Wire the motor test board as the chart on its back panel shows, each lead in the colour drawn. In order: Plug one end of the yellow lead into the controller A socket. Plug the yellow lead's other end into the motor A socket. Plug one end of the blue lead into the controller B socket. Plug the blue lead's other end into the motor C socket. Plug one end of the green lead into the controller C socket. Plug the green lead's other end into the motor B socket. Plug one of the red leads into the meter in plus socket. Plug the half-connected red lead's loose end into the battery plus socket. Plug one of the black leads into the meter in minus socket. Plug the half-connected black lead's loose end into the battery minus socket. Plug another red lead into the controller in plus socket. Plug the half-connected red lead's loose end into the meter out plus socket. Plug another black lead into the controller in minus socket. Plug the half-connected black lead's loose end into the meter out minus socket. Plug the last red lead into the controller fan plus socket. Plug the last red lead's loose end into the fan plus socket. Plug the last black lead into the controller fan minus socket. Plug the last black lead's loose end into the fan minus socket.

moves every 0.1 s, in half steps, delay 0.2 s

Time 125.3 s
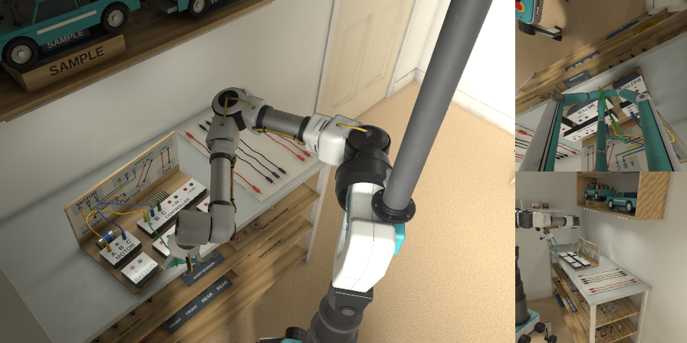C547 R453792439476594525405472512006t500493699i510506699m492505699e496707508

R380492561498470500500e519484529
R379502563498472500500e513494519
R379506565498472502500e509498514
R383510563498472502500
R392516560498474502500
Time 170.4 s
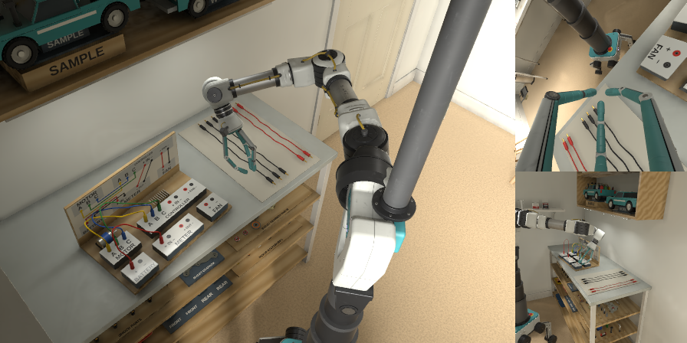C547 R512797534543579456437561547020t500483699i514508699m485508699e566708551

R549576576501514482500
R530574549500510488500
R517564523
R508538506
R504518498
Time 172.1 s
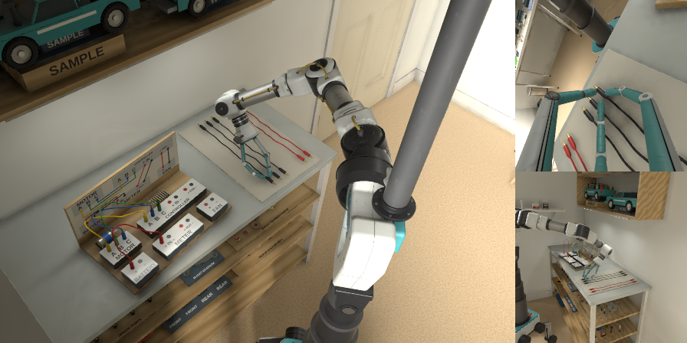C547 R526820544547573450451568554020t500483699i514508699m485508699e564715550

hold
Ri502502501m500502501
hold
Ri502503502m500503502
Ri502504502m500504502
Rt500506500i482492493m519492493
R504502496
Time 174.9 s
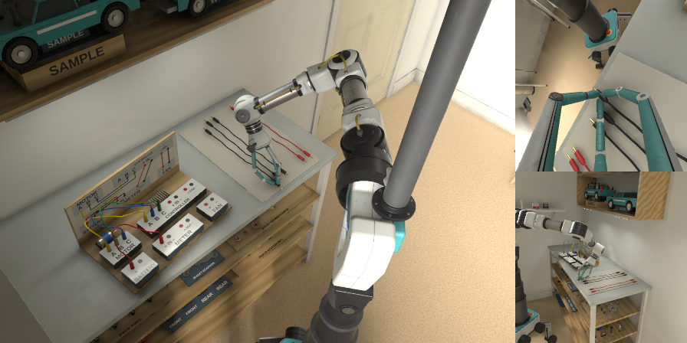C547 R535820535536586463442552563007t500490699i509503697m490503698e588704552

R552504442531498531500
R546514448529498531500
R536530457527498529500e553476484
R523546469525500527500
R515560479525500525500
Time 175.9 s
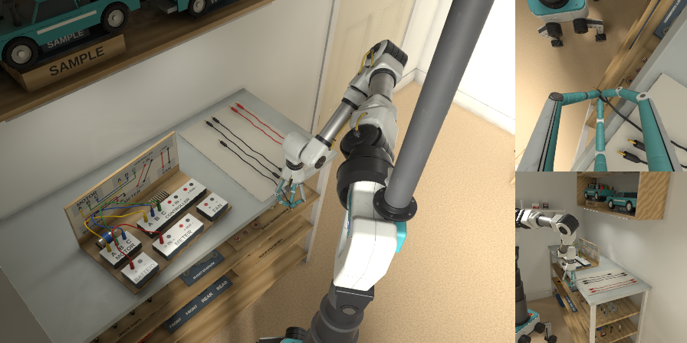C547 R546834522499600502431498573007t500490698i509503697m490503697e605697548

hold
hold
hold
hold
hold
R500498500
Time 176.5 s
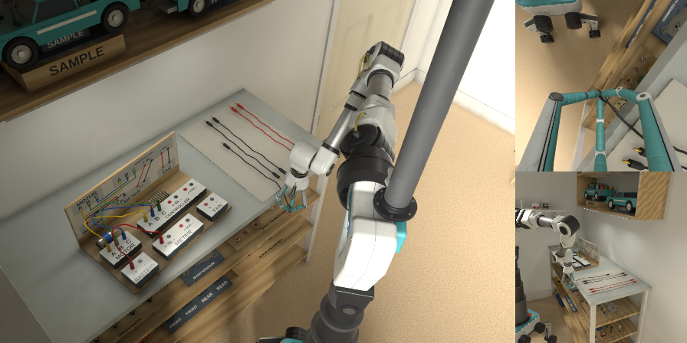C547 R547837522495600505431493572007t500490698i509503697m490503697e604698549

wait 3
Rt500499501i490498497m510499497
R498496498502500498500t500500501i497499499m503500499
R496498498506500492500t500500499i501500500m499500500
R494498496511500486500t500499499i501501500m499501500
R492500494517502481500t500497500i501502500m499501500
R490500494521502477500i502502500m498502500
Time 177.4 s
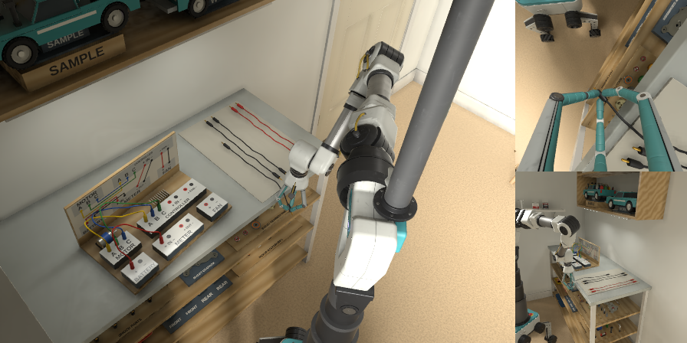C547 R546837522497600507431493572009t500490698i511503697m489503698e602699549

R490500494521500477500t500493500i505504500m495504500
R492498496519500479500t500492500i507505501m493505501
R494498496513500484500t500493500m495505501
Rt500496501i503503502m497503501
R500498498m499502501
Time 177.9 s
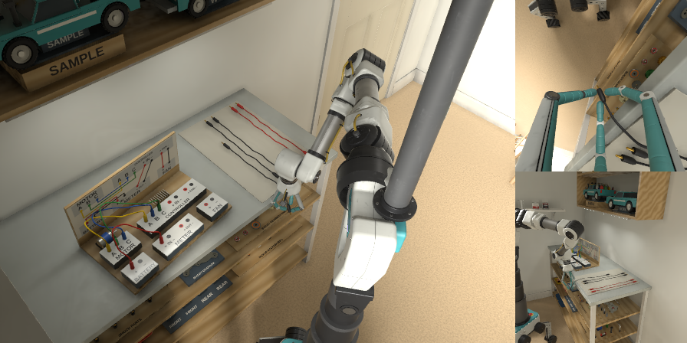C547 R546837522513597520430494571025t500480699i517508698m483508698e589708551

Ri501502501
hold
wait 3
R504498496
hold
hold
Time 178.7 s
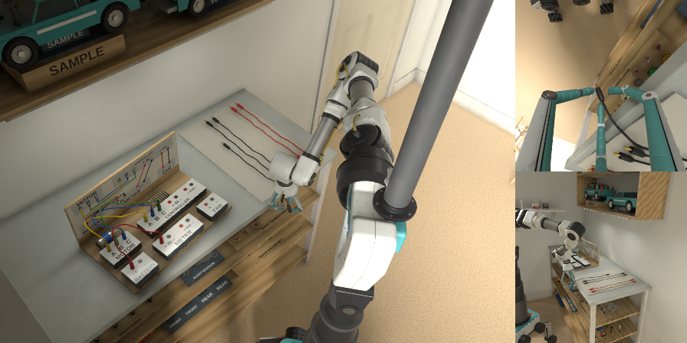C547 R545837522515596522430495571031t500478700i519511700m481511700e588709551

hold
hold
R502500498t500505500i496497500m504498500
hold
Rt500505500i496497500m504497500
Rt500505500i495498500m504497500
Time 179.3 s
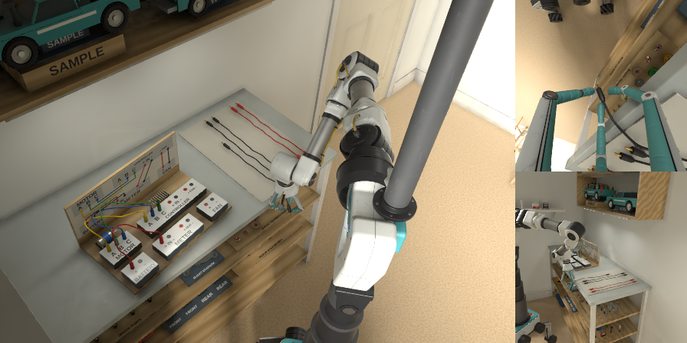C547 R546837522515596522430495571024t500482700i516509700m484510700e588709551

Rt500505500i495498500m504498500
Rt500505500i495498500m505498500
Rt500505500i496497500m505498500
Rt500505500i496497500m504497500
Rt500502499i498498499m502499499
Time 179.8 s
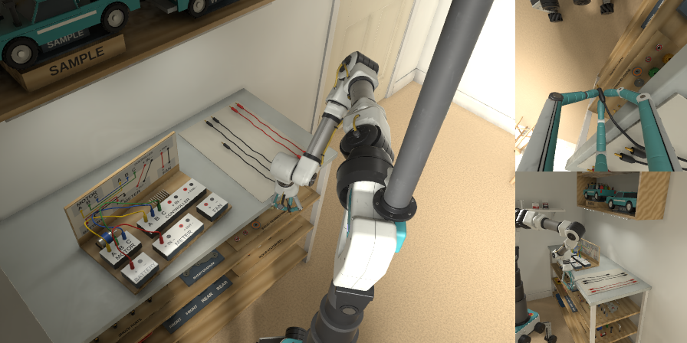C547 R546837522515596522430495571011t500489700i510506700m489506700e588709551

Rt500506497i491495496m508495496
Rt500511495i485492493m514492493
Rt500513495i483490492m516491493
hold
Ri483490493
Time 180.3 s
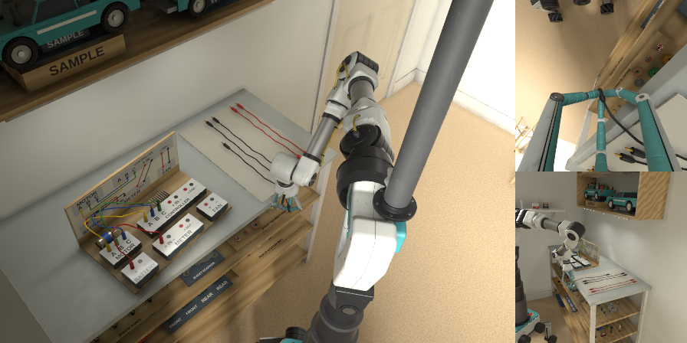C547 R546837522515596522430495571007t500491699i509505699m491505698e588709551

hold
hold
R504484494496502496500
R506470492494504490500
R506446492489506482500
R504428494485508475500
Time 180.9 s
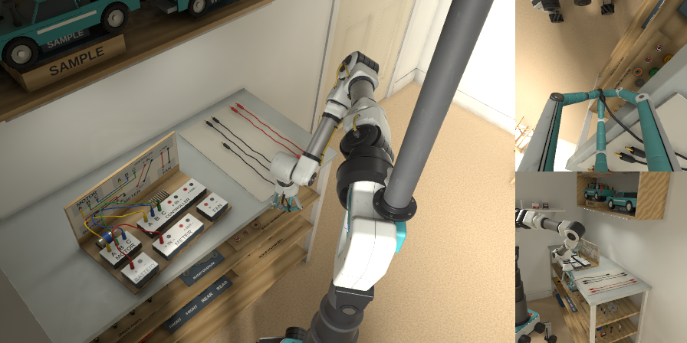C547 R546836522517596520431498572007t500491699i509505699m492505698e589708551

R494406504479504477500
R483392513477498485500
R471382531478488497500
R462382545482480509500t500511496i482491492m515493494e577466483
R456382552487474518500e583470479
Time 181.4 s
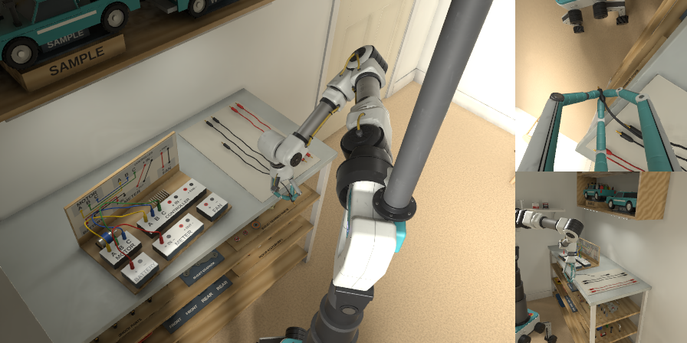C547 R545817523529595506432516571007t500491699i509505699m492505698e596701550

R452384554493472522500e573482477
R452384552499470524500
R452384552503470522500
R450384552503470520500
R450384554503472518500
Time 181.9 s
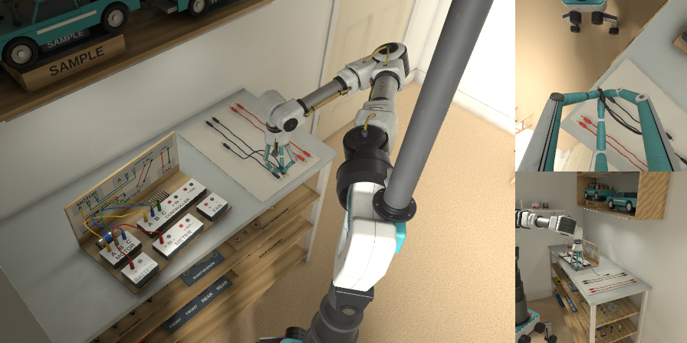C547 R534792535513599505417508555006t500491698i509506699m492505698e612696546

R446386554497472514500e506508498
R444386550494472510500
R437384536492470508500
R431386517494468506500
R424388493496466506500
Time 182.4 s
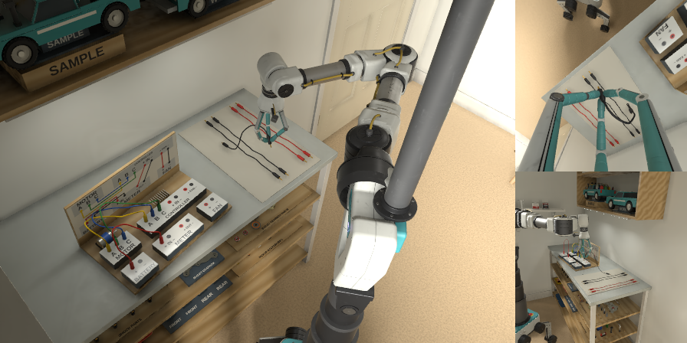C547 R521768546501600505407500536006t500491698i509506699m492505698e612697546

R419394471500466506500
R418404449502466506500
R417414431506468506500i483490492m515494494
R419424417506468506500
R419430411508468506500
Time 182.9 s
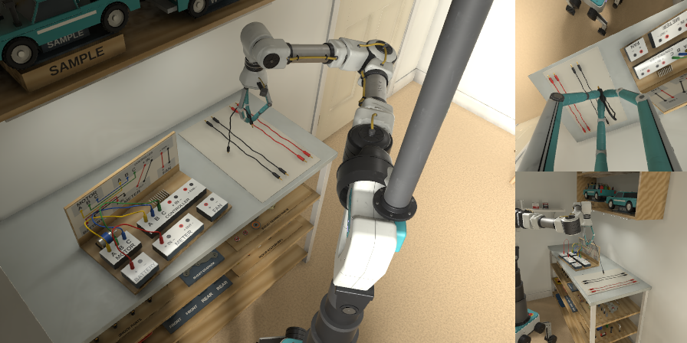C547 R504747540496600504401496512007t500491698i509506699m492505698e594697551

R422436405506468506500
R422442401506468506500
R422450395504468506500e396486494
R424458391504468506500e396480488
R428466387502470506500e397482482
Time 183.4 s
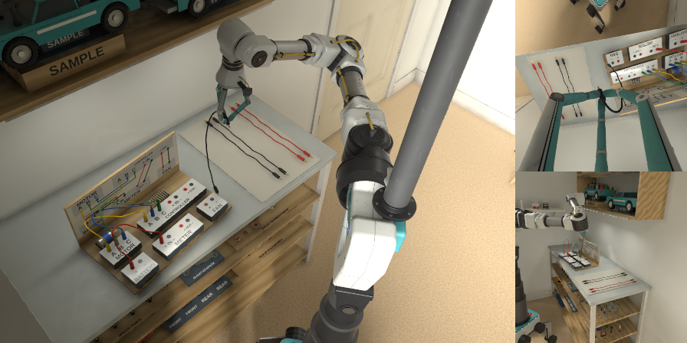C547 R486734521490599507401491488007t500491698i509505699m492506698e569695552

R431474383502470506500e395486476
R435482379502470504500e397490472
R441490376500470504500e403490468
R451496372500470504500e409490464
R463498368500468504500e419482463
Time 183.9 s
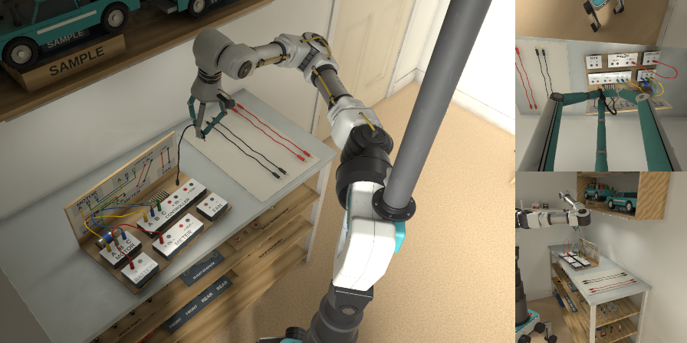C547 R470729497486599506407489466007t500491698i509505699m492506698e545691546

R481500365500466504500t501510497i481491492m514493495e429472461
R497500362500464502500e437472464
R517502363498464502500e441478462
R531506365498464502500
R543512370498464500500
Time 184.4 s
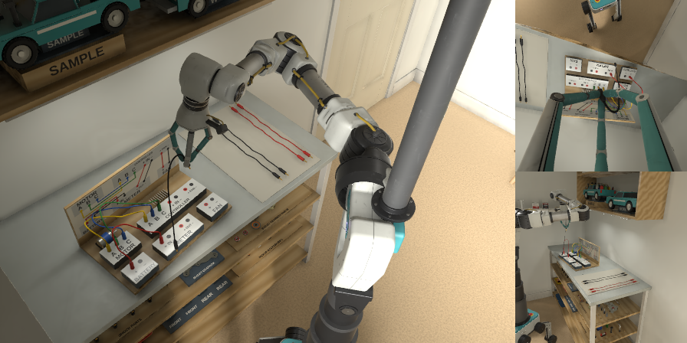C547 R465729468483599502418487444007t500491699i509506699m492506699e527686537

R551520376500464498500
R553538382502464496500
R550560394502462496500
R541588416504464494500
R532608439504466492500
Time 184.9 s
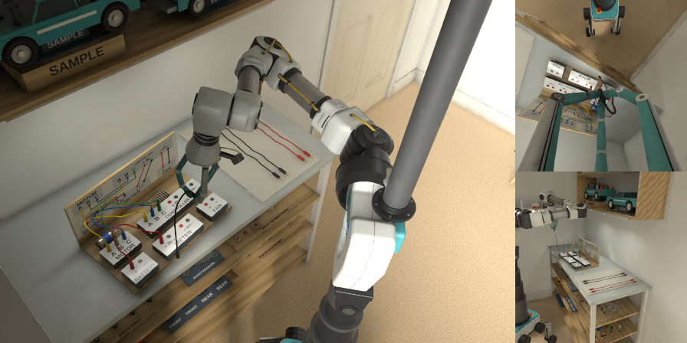C547 R475736442484599499436489424007t500491699i509506699m492506699e513685527

R519624465506472492500
R511630484506474492500e490570494
R500634502506478492500
R491632516506480494500
R477626533502480498500
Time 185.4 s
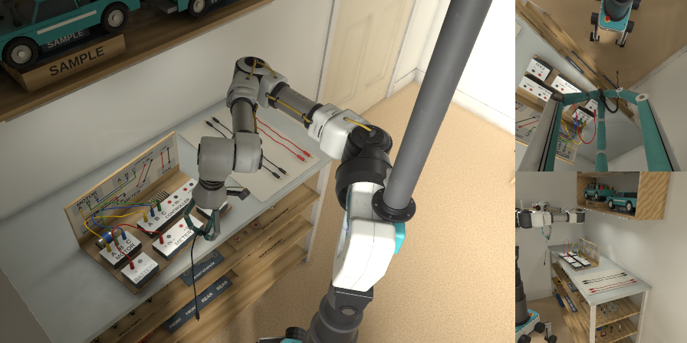C547 R479762434490600501454496411007t500491699i509506699m492506699e507699522

R462614549496480502500e554578546
R445594568490482508500e578570563
R433574583484484511500
R422552595479488517500
R416538601477490519500
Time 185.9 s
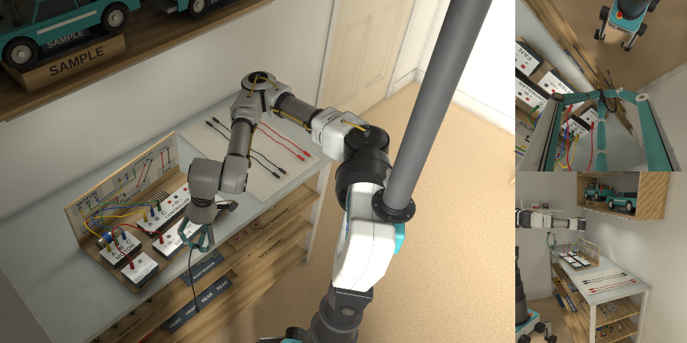C547 R470785445490599495467492406007t500491699i509506699m492506699e518714531

R416530601475490519500
R416530597477490519500
R427540583481492515500
R441550566488496512500
R458552544
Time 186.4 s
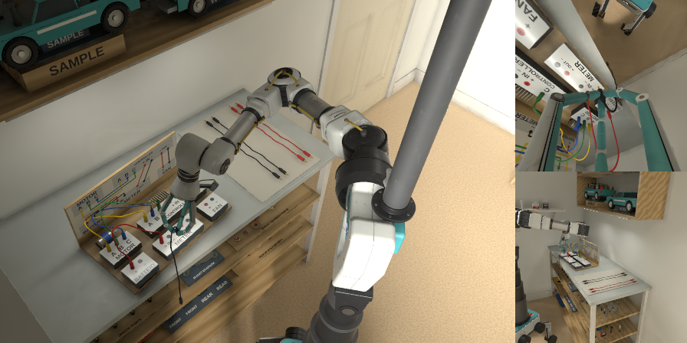C547 R451794465479595478476473407007t500491699i509506699m492506699e536717541

R473546527
R486530511500500502500
hold
hold
hold
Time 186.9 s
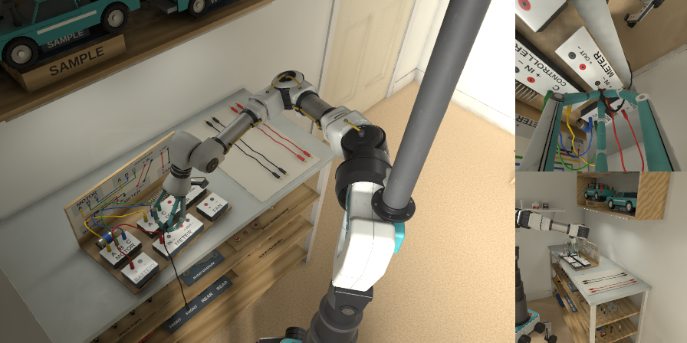C547 R445802472476594474477469408007t500491699i509506699m492506699e537721541

R502496498
Rt501509497i481490491m515494494
hold
hold
hold
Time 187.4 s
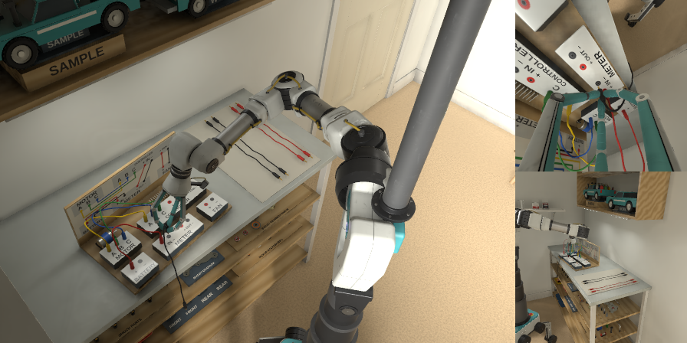C547 R445802472476594475477469408007t500491699i509506699m492506699e537721541

hold
hold
R506504500496500500500e510492506
R510510502494500502500e518496509
R508512502
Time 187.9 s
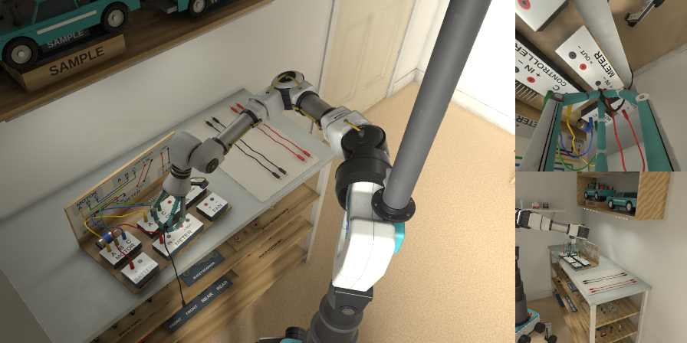C547 R445803472476593474477468408007t500491699i509506699m492506699e538720542

R504510498
R498508494
R496508494
R498508496
R500508498
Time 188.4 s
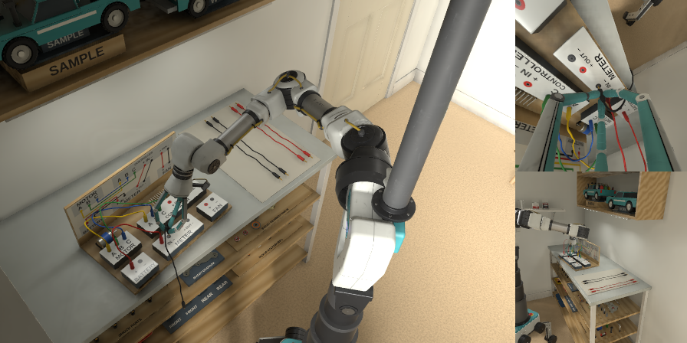C547 R445805472475593472477466409007t500491699i509506699m492506699e539721542

hold
hold
hold
R500498496510500490500t501511496i476488488m518492493
R498498494521500481500t501516494i472485486m523489490
